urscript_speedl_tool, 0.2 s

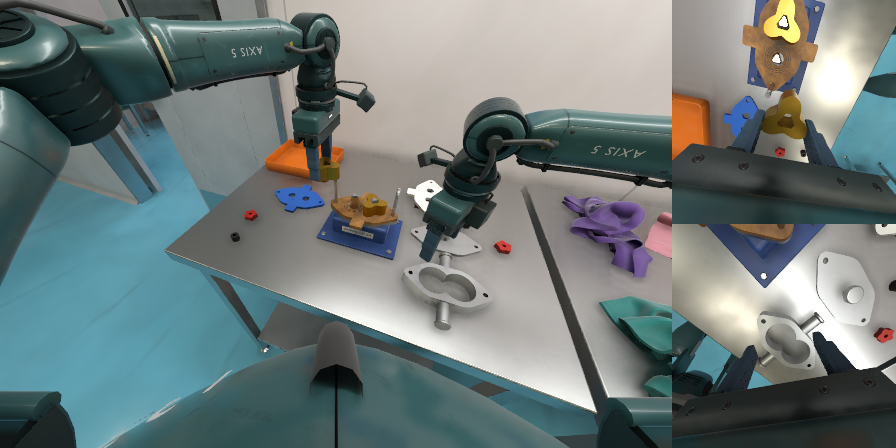R 195 320 275, 2 100 -1, 77 -1 64, 76. L -32 249 423, 0 100 0, -35 0 -94, 52. Base. Head 0 45. Camera 437, 0 70 71, 100 0 0

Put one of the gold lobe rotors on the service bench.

speedl(in_tool([0.160, 0.005, -0.144, -0.01, 0.00, -0.44]), a=5) # right
rq_move(98) # right
speedl(in_tool([-0.188, 0.091, 0.042, 0.00, 0.00, 0.00]), a=5) # left
rq_move(158) # left
set_base([0.000, 0.000, 0.00])
set_head([0.00, 0.00])
